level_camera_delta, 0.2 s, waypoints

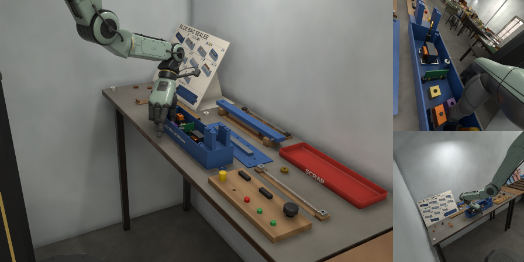R -96 638 1358, 0 100 -3, -30 -3 -95, 78, tips 20 -9 148, 19 123 149, 8 52 89, -14 48 80. Base. Camera 671, 1 43 90, 100 -2 0

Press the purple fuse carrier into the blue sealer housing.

R500500498497500498499t501501499i500502499m500500499r500500500
